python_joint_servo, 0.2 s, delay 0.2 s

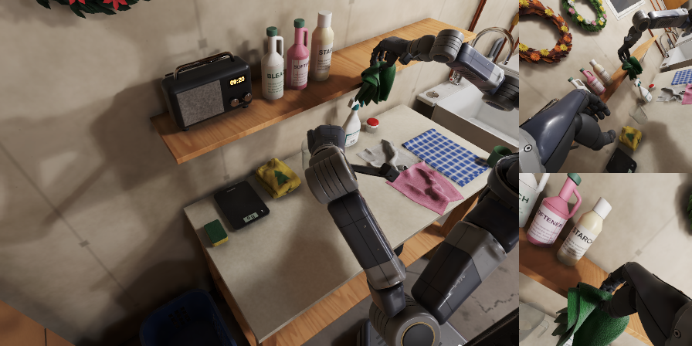R joints 15 73 -54 86 15 -80 47, 664 -59 534, 46 0 -89, 89 0 46, 10, tips 10 32 125, 22 56 125, 4 59 126, -13 52 122, -27 52 110. L joints -89 -65 138 100 111 -87 -34, 405 369 551, 36 -30 -88, -68 57 -47, 29, tips 15 -25 124, 21 -68 125, 4 -69 125, -13 -68 122, -27 -71 109. Torso joints 826. Base. Camera 24 773 1055, 61 -34 -72, -53 -85 -5
right.servo_j([0.256, 1.280, -0.947, 1.494, 0.267, -1.404, 0.822])
right.gripper.move(0.010)
right.move_thumb(0.010, 0.032, 0.125)
right.move_index(0.022, 0.056, 0.125)
right.move_middle(0.004, 0.059, 0.126)
right.move_ring(-0.013, 0.052, 0.122)
right.move_little(-0.027, 0.052, 0.110)
left.servo_j([-1.556, -1.136, 2.402, 1.739, 1.936, -1.513, -0.588])
left.gripper.move(0.029)
left.move_thumb(0.015, -0.025, 0.124)
left.move_index(0.021, -0.068, 0.125)
left.move_middle(0.004, -0.069, 0.125)
left.move_ring(-0.013, -0.068, 0.122)
left.move_little(-0.027, -0.071, 0.109)
torso.move(0.826)
base.move(0.000, 0.000, 0.000)

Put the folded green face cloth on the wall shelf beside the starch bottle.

right.servo_j([0.225, 1.310, -0.954, 1.347, 0.287, -1.310, 0.810])
right.gripper.move(0.000)
right.move_thumb(0.016, 0.049, 0.120)
right.move_index(0.021, 0.049, 0.123)
right.move_middle(0.004, 0.052, 0.124)
right.move_ring(-0.012, 0.051, 0.121)
left.servo_j([-1.557, -1.137, 2.403, 1.740, 1.937, -1.513, -0.587])
left.move_thumb(0.014, -0.024, 0.124)
left.move_ring(-0.013, -0.069, 0.122)
